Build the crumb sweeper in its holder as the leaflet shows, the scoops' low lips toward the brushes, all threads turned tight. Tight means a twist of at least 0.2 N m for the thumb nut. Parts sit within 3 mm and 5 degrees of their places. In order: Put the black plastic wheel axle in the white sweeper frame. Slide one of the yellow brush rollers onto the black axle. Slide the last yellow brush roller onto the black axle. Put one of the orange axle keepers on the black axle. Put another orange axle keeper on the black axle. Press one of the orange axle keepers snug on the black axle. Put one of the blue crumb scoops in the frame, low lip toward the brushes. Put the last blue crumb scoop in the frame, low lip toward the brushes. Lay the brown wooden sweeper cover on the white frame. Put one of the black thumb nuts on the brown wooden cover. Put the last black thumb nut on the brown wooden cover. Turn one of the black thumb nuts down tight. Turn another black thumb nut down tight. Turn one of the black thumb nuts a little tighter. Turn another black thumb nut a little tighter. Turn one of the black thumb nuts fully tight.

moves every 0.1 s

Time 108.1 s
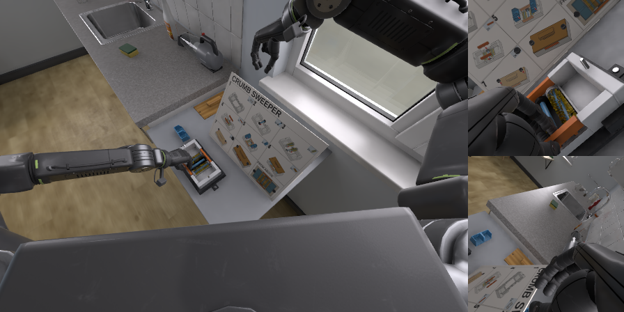C562 R519565355500600500428500569013t513526604i520552605m505553605r491534555l482533550e601540306 L453647318499600500423499436002t512469604i519454605m504454606r492466551l483467546e383562270 E495562

L500503499i499509496r500500498l500500498
L500503499
L500503499
Lr500499498l500499499
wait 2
Lt501491498i499504499m500505498
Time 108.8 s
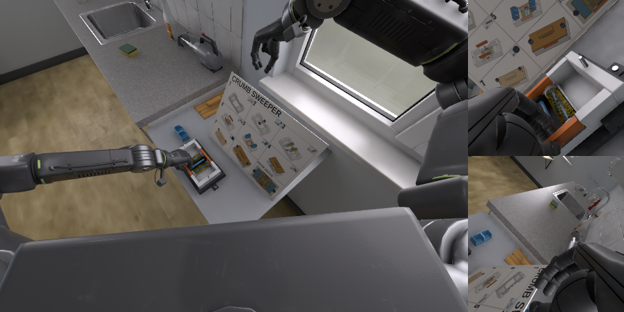C562 R519565355500600500428500569013t513526604i520552605m505553605r491534555l482533550e601540307 L453648318499600500423499436002t512469604i520454605m504454605r492466548l482466544e384563270 E495562

Lt500499500i500499500m500500501r500501501l500501501
Lt500501500m500499500
Lt500501500i500498500m500498500
Lt500502500i500498500m500497500
Lt500502499i500497500m500496500
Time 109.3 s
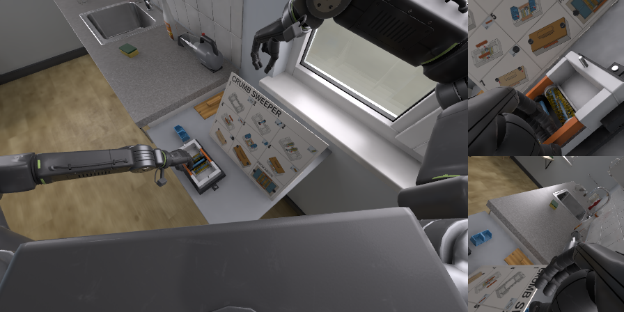C562 R519565355500600500428500569013t513526604i520552605m505553605r491534555l482533550e601540307 L453648318499600500423499436007t512472605i520453605m504453605r492467549l482467545e384563270 E495562

Lt500503499i500495500m500495500
L500500499i500495500m499494501
L500500499t501500500i500495500
Li500496501m499495502
hold
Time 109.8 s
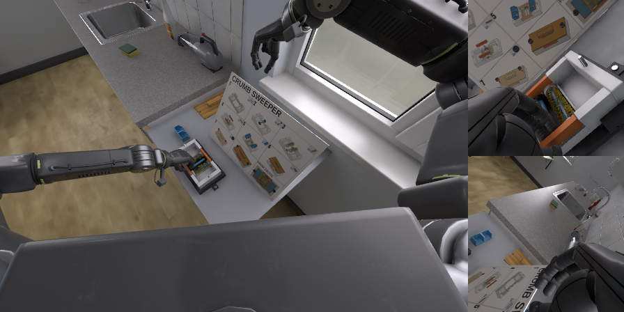C562 R519565355500600500428500569013t513526604i520552605m505553605r491534555l482533550e602540306 L453648318499600500423499436013t512473604i520447605m503449605r492467549l482467545e384563270 E495562

Li500501500
L501499499m500496502
L501497498
L501494498t499500500i500501500m501497502
L500491499m501498501
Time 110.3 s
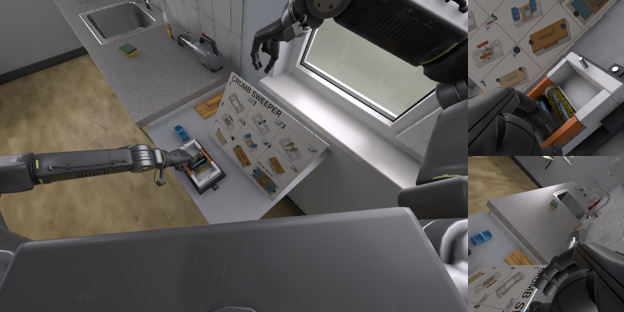C562 R519565355500600500428500569013t513526604i520552605m505553605r491534555l482533550e602540306 L453647318499600500423499436014t512473604i520448605m504446607r492467549l482467545e383562270 E495562

L499487502500497500500m501500499r500500501l500500501
L497482508500492500500t500501500i500499500m501501498r500500503l500500502
L495479516500485500500m501501499l501500503
L493480524500477500500
L491484530500472500500r500500502
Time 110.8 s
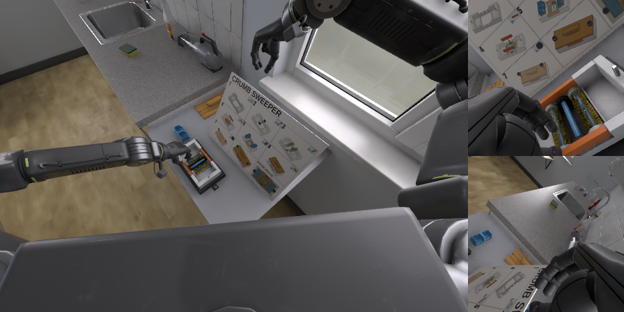C562 R519565355500600500428500569013t513526604i520552605m505553605r491534555l482533550e602540306 L452640324499600499436499423014t512474604i520448605m505447605r492467552l482467548e382561268 E495562

L490489533501469500500l500500502
L489492534501468500500r500500502
L489494534501468500500e510510512
L489496534501468500500l500500501e512508516
L490497535501468500500r500500501
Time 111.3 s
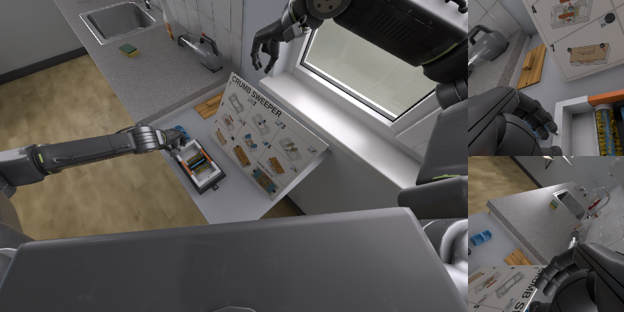C562 R519565355500600500428500569013t513526604i520552605m505553605r492534555l482533550e602540306 L447638338500600499476499403014t512474604i520448605m505447606r492467554l482467549e385565272 E495562

L490499535501468500500
L490500535501468500500r500499501
L490502534501468500500
L489503534501468501500
L489505533501468501500
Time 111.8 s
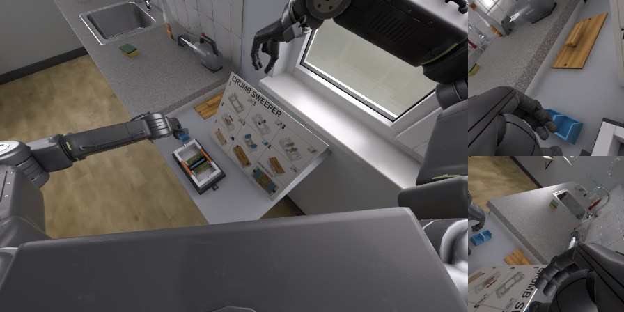C562 R519565355500600500428500569013t513526604i520552605m505553605r491534555l482533550e602540306 L442638352500600499521499402014t512474604i520448605m505447606r492466555l482467550e392569280 E495562

L490507533501468501500e529511526
L491510531501470501500
L492512529501473501500
L493514523501478501500
L495516516501485500500
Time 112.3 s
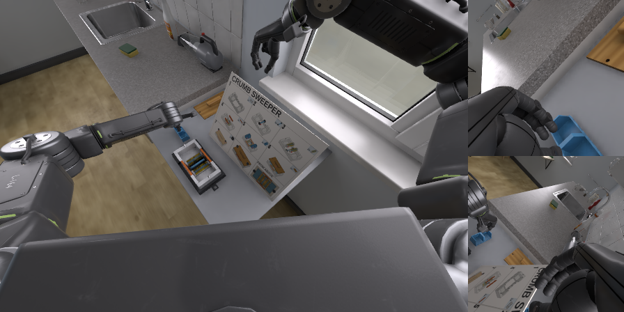C562 R519565355500600500428500569013t513526604i520552605m505553605r491534555l482533550e601540306 L438643364500600500557500418014t512474604i520448605m505447606r492466555l482467550e403574289 E495562

L497513509501491500500
L499509503
hold
hold
hold
hold
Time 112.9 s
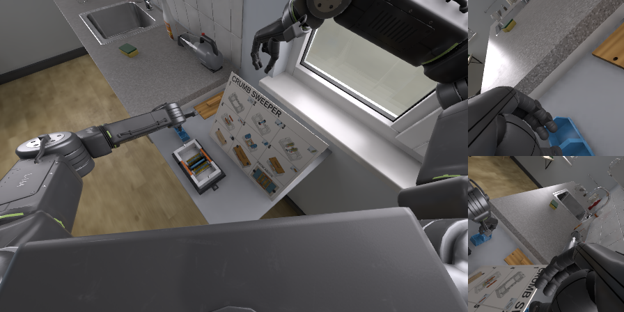C562 R519565355500600500428500569013t513526604i520552605m505553605r491534555l482533550e602540306 L437646366500600500561500421014t512474604i520448605m505447606r492466555l482467550e407576290 E495562

hold
hold
L499499499
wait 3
L500505499500499500500t501503501i500497501m500498500
L501512499
L501516499i500497500
L501517499t500501500m500499500
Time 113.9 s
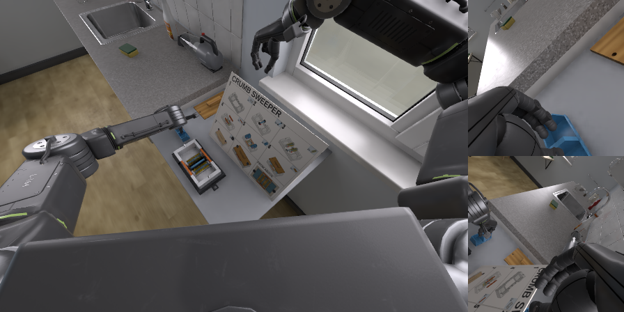C562 R519565355500600500428500569013t513526604i520552605m505553605r492534555l482533550e601540306 L437650366500600500562500421019t513477605i520445605m505445606r492466555l482467550e408578290 E495562

L500514499
L500510499
hold
hold
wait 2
Lt500494500i500504500m500506500
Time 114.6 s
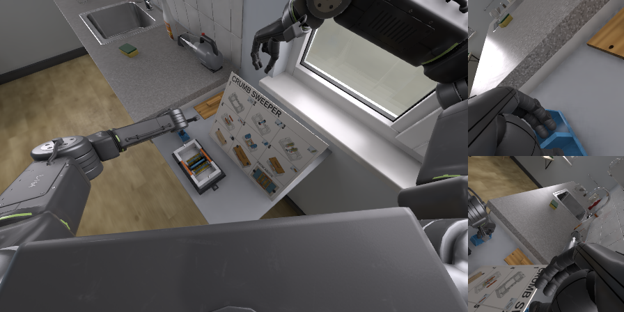C562 R519565355500600500428500569013t513526604i520552605m505553605r491534555l482533550e601540306 L437653366500600500562500421020t513477605i520444605m505445606r492466555l482467550e410580290 E495562

hold
Li500504500m500506500
Lt500495500i500505500m500506500
Lt500495500m500506500
Lt500495500i500505500m500506500
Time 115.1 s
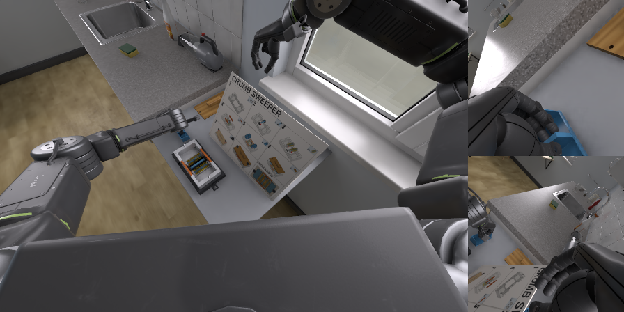C562 R519565355500600500428500569013t513526604i520552605m505553605r492534555l482533550e601540306 L437653366500600500562500421006t513470605i520450605m505453606r492466555l482467550e410580290 E495562

Lt500500499i500505500m500501499
Lt500500499i500505500
Li500505500
Lt500493498i499501499m500504498
Lt501487497i499502499m500507498r500500498l500499499
